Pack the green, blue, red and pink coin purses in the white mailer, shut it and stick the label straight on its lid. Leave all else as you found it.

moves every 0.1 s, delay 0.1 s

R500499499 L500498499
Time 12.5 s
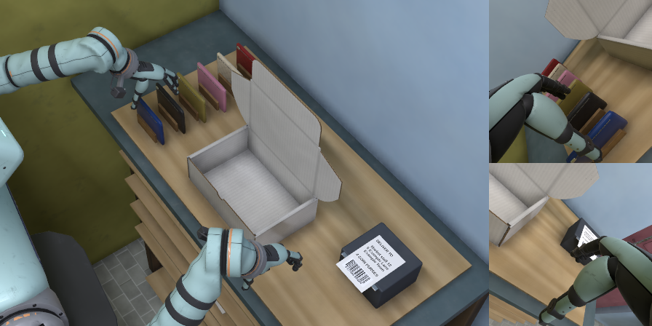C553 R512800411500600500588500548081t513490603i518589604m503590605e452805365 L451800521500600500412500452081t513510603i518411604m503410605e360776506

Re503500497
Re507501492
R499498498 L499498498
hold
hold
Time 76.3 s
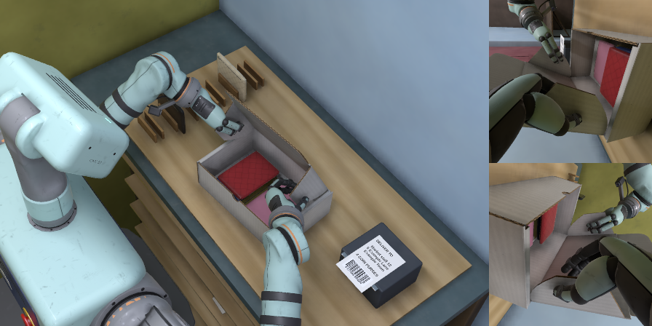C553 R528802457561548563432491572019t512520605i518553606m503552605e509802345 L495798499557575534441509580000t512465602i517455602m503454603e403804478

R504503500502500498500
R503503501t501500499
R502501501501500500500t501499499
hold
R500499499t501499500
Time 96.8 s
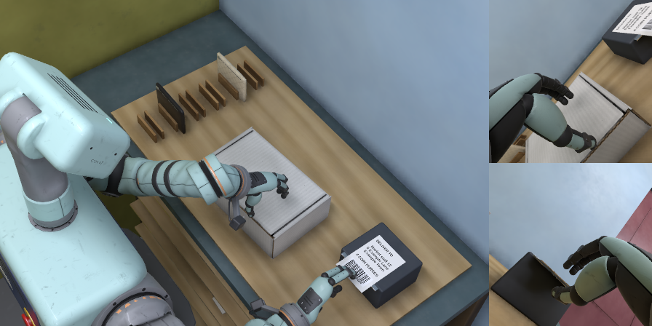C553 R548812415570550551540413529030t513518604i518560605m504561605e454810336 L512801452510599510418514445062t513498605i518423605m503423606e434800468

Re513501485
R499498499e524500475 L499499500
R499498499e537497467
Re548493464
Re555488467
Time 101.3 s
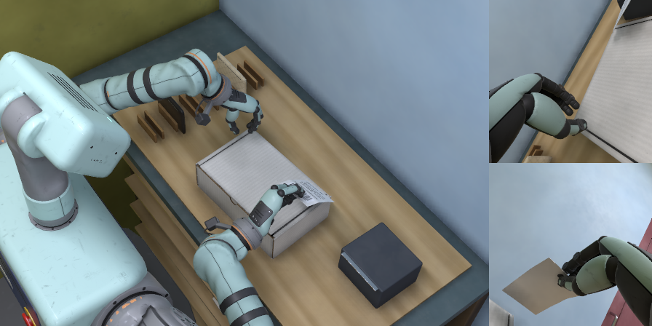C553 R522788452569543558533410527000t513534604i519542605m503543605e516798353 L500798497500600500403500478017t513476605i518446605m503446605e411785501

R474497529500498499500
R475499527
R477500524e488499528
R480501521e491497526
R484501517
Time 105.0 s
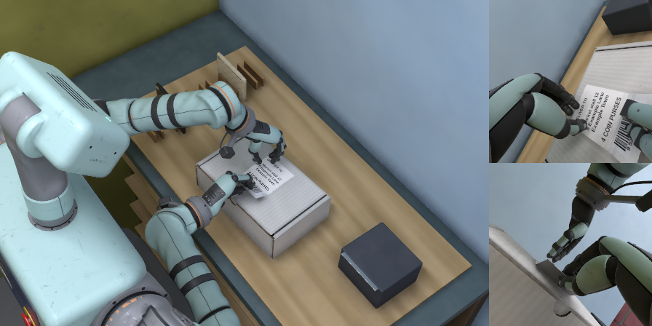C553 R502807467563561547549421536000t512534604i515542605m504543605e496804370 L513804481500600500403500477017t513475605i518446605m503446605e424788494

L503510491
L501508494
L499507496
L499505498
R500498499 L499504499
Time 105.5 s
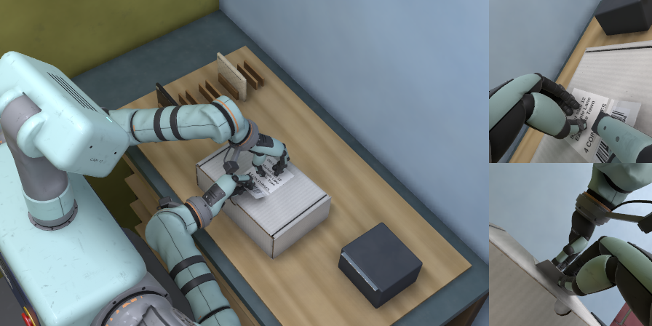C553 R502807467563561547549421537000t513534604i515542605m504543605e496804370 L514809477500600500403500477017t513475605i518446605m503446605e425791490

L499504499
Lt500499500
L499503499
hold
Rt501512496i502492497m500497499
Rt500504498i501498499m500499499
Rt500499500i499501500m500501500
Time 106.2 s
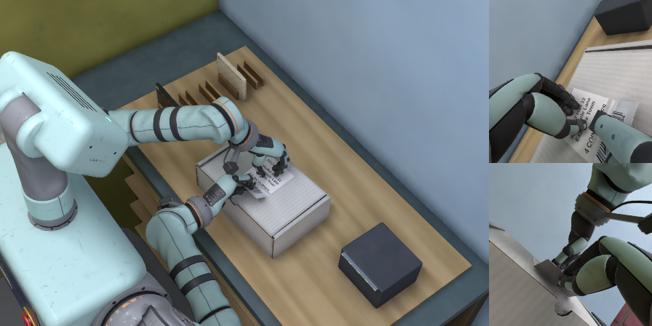C553 R502807467563561547549421537000t513534604i516542605m504543605e496803370 L514809477501600500403501477016t513475605i518447605m503447605e424791490

Ri499501500m500501500 Lm500499501
Rt500498500i499502500m500502500
Rt500498500i499502500m500503500
R500498499t500494500i498507500m500506500
Rt500490499i500512500m500510500 Li499499501
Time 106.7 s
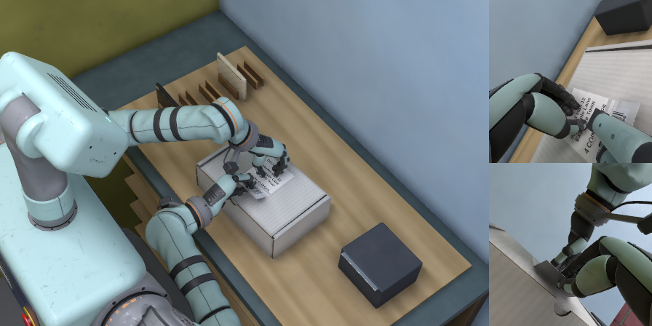C553 R502807467563561547549421537002t513530604i515544605m504545605e496803370 L514809477501600500403501477016t513475605i518447605m503447605e424791490

Rt500489499i501511500
Rt500491499i502507500 Lt500498499m500498501
Rt500493499i502503500 Lt500499499
Rt500494500i502501500
R498498498t499494501i502500500 Lt500501500i500497500
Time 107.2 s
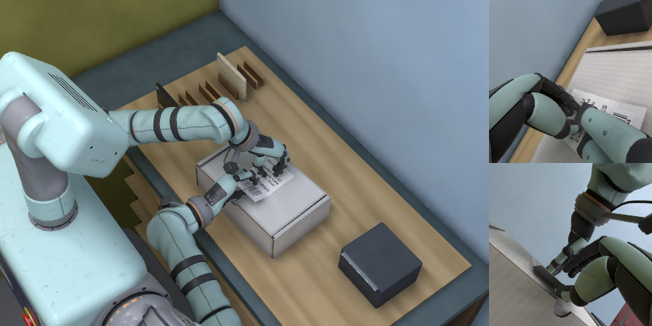C553 R502807467564561547549421537021t513521603i516555605m504555605e497803370 L514809477501600500403501477014t513474604i517448605m503447605e424791490

hold
R498497498 Li501497501m501498501
Rt499496501 Li501497501
R498497499t499497501
R498497498t499498501 Lm500498501
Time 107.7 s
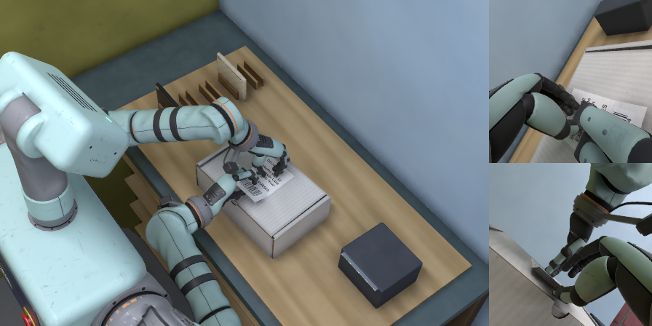C553 R502806467563561547549421537024t513518604i518555605m504555605e496804370 L514809477501600500403501477016t513475604i518447605m504446605e424791490

Rt500500501
R498498497t500501501
R496498496t500502500
R495498495t500504499 Lm499498501
R494498494t500505499
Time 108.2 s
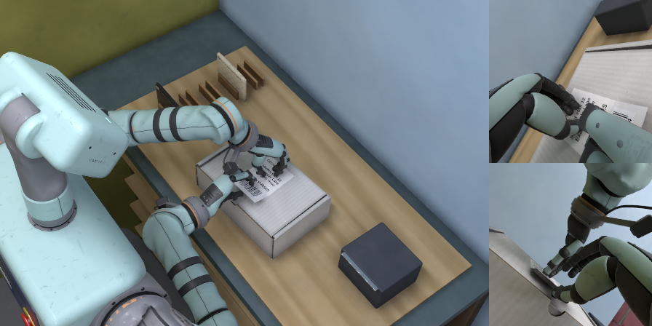C553 R500806465563561547549421537023t513520605i518555605m504555605e495804369 L514809477501600500403501477016t513475604i518447605m504446605e424791490

R493498493
R493497493
R493497494
R495497495
R497498496
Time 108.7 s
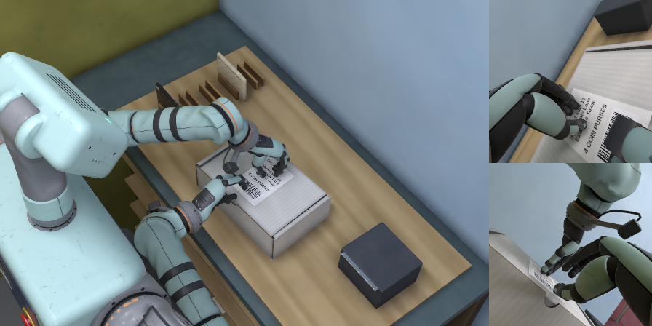C553 R496805462563561547549421537019t513523604i518555605m504555605e493806367 L514809477501600500403501477016t513475604i518447605m503446605e424791490

R499499498
hold
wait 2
Li500497500
R499496497t500494500i500506500m500507500 L499503499t500507500i500490500m500491501
R498492493t500488500i500512500m500513500 Lt500512501i500482500m500485501
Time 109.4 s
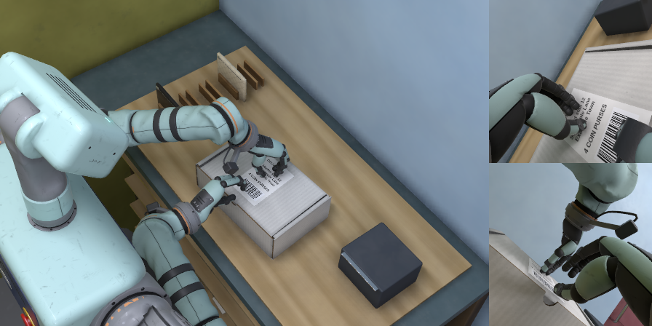C553 R496804461563561547549421537021t513522604i518556605m504556605e492806366 L514809477501600500403501477017t513476604i518446605m503446605e424791490

R499489487t500483500i500517500m500517500e502502492 L498502498500499500500t500518500i501475499m500477500
R501486481t500481500i500518500m500518500 L498502498501498499500t500523500i501469498m500471499
R509486477500499501500t500481500i500519500m500518500 L498502498t500528498i500468495m500470498
R519487474499497501500t500481499i500518499m500518500 L498501497500499499500t501528496i500483498m500466494
R527489472499497501500 L498501497500498499500t501528492i499498501m500475494
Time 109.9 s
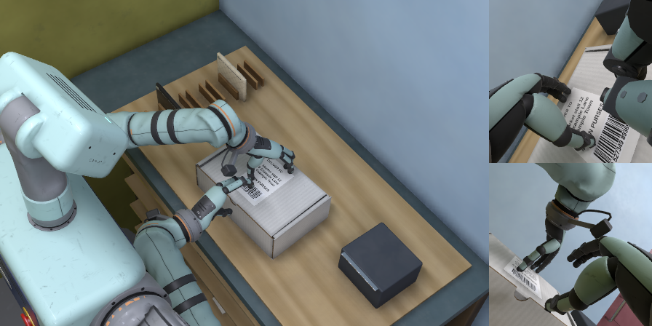C553 R500798451561563548549422539074t512496605i518584605m504582605e497807357 L513810476503600501403503475081t512507604i518406602m503409603e423793490

R530490470500497501500e536488468 L497499497501498498500t501518492i500504502m500497501
R532490470500497501500 L496497497501498498500t501509495i500504502m500509504
R533490471499497501500 L497497497t500493503m500513505
R534490473498498502500 L498498498500498499500t499488506
R535489475498500502500 L497498498501498498500
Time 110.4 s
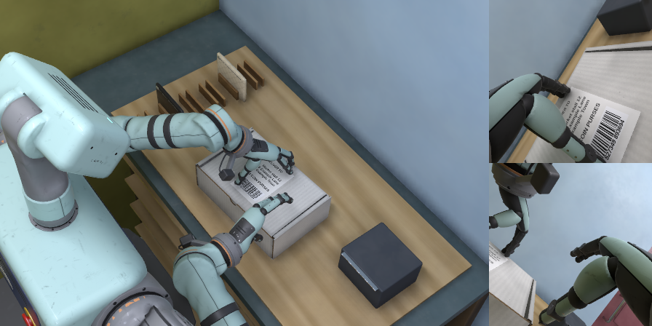C553 R516794437557565551549424543081t512489603i518589604m504589605e513800342 L512810475505600502404505472081t514520599i518410604m503408604e422794489

R536489476498501503500 L497498498t500493502
R535489477497500503500 L497499498500498499500t500497501
R531490479497500502500
R525491483498501502500 L498499498500498500500
R516493489 L498500498500498500500
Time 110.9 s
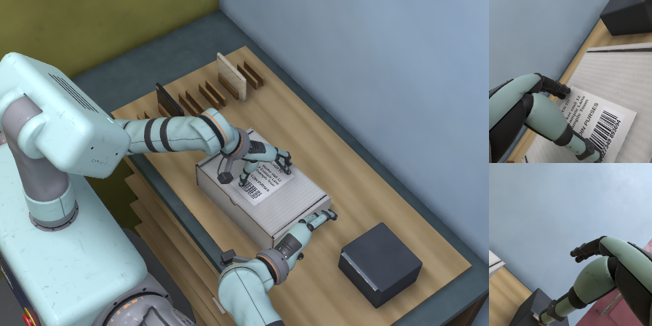C553 R536789424553570548553429546081t512489603i518589604m504589605e530780324 L511809475507600502405507468081t512511603i518411604m503410605e421795487

R506496496 L498500498500498500500
L497500499
R499499500 L497500499500498500500t502500500
hold
L498500498500498499500
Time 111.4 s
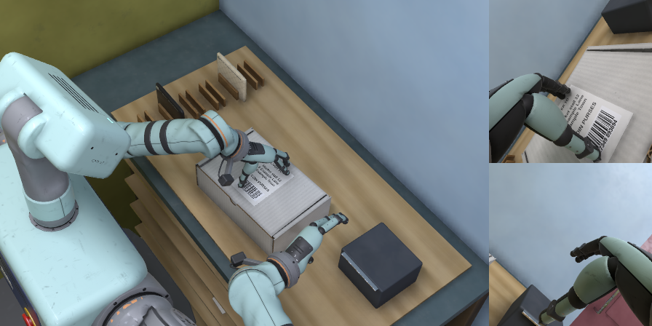C553 R538788423553571547553429546081t512489603i518589604m504589605e531778323 L511810474506600502406506465081t511510603i518411604m503410605e421796486

L497500498501498499500t503501500
L497501498501498500500
L498501498500498500500
L498501498500498499500t503500499
L497501498500498499500t504500500
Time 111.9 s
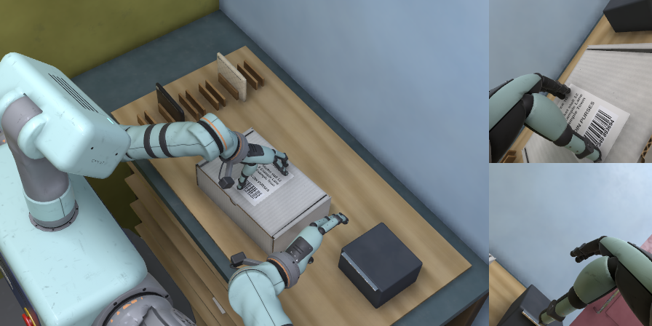C553 R538788423553571547553429546081t512489603i518589604m504589605e531778323 L510810474506600503408507462081t512510603i518411604m503410605e421797485

hold
Lt506500500
Lt506499500
Lt506498500
Lt504497500
Lt504497501
L500501499500499499500t503497501
Lt502496501
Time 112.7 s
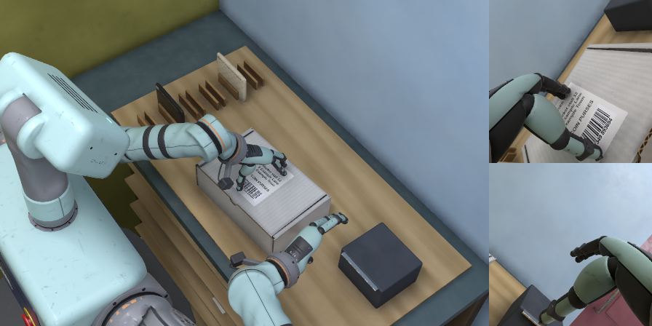C553 R537788423553570547553429546081t512489603i518589604m504589605e531778323 L509810473506600503408506461081t514510603i518411604m503410605e421797484

R500499500 Lt504496500
Lt505496500
R499499500 Lt506497500
Lt504498500
hold
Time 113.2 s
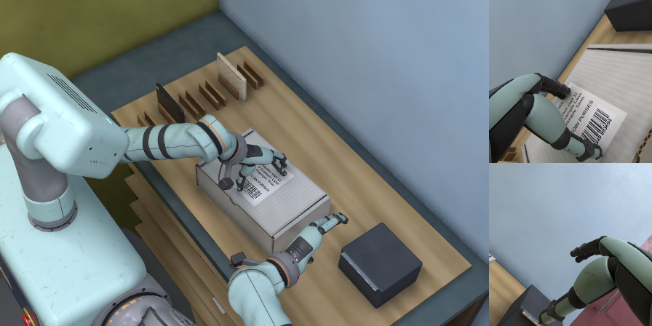C553 R537788423553570547553429546081t512489603i518589604m504589605e531778323 L510810473506600503408506461081t514509602i518411604m503410605e421797484

Lt503498500
Lt502497500
hold
hold
hold
L499501500t501498500
hold
hold
hold
Lt500498501
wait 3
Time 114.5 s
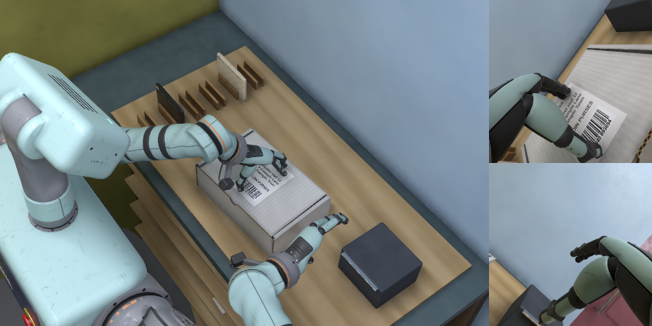C553 R538788423553570547553429546081t512489603i518589604m504589605e531778323 L510810473506600502408506460081t515508602i518411604m503410605e421797484

L499501500t500498500
hold
Lt499498500
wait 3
L499494501
L499487501
L496481502t499502501
L492477504t499504501
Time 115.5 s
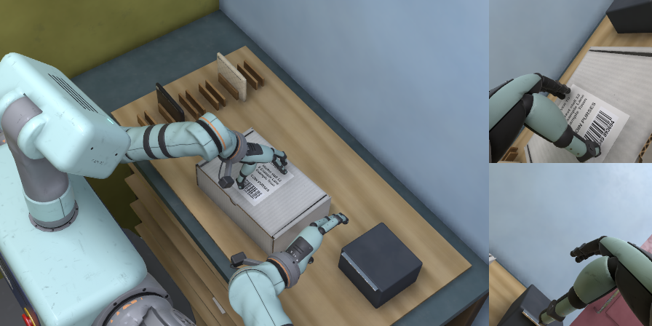C553 R538788423553571547553429546081t512489603i518589604m504589605e531778323 L510807473506600503408507460081t514506602i518411604m503410605e422797484

L484477510500501501500
L477478516
L471481521500501502500
L466483525499501502500
L465483526499501502500
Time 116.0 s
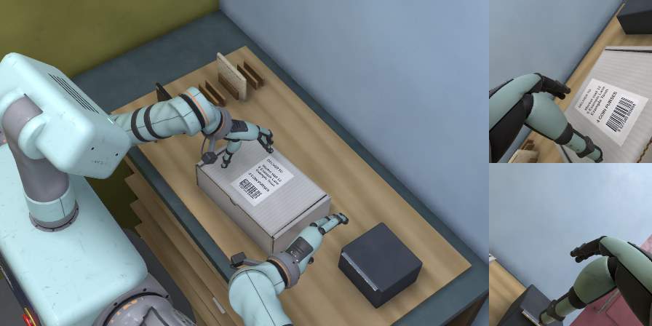C553 R538788423553571547553429546081t512489603i518589604m504589605e531778323 L498795481505600502408505462081t513511603i518411604m503410605e415794490

L465483525499501503500
L465482525
L467484524500500502500
L472486519500501502500
L479489515499501502500e482490508
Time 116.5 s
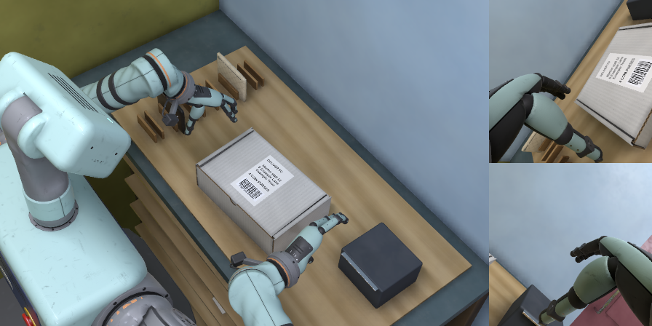C553 R537788423553571547553429546081t512489603i518589604m504589605e531778323 L482788493502600501407502463081t513511603i518411604m503410605e402789498

L488494508
hold
hold
hold
hold
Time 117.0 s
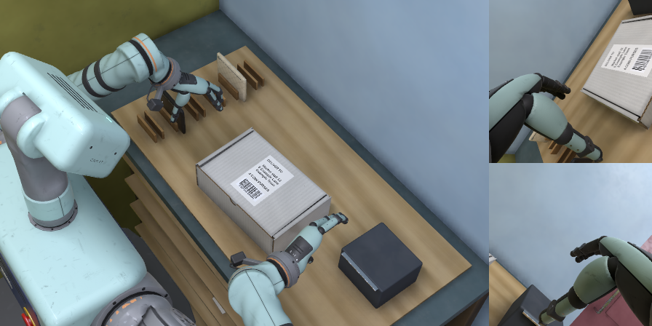C553 R538788423553571547553429546081t512489603i518589604m504589605e531778323 L476785497500600500407500464081t513511603i518411604m503410605e397786500

hold
hold
hold
hold
hold
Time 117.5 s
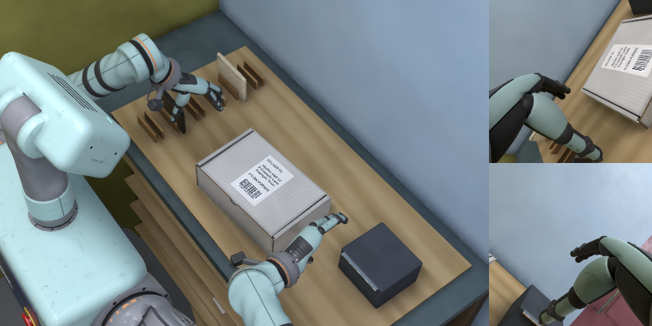C553 R537788423553571547553429546081t512489603i518589604m504589605e531778323 L476785497500600500407500464081t513511603i518411604m503410605e397786500

hold
hold
hold
hold
hold
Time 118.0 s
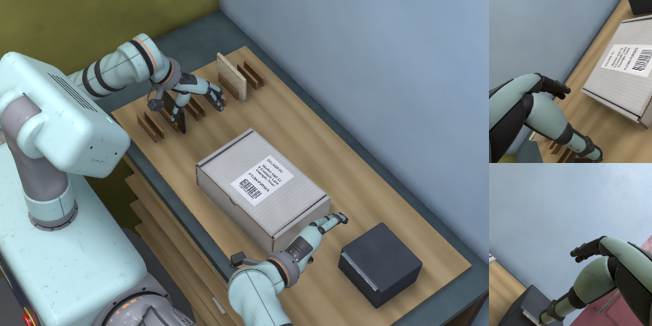C553 R537788423553571547553429546081t512489603i518589604m504589605e531778323 L476785497500600500407500464081t513511603i518411604m503410605e397786500

done
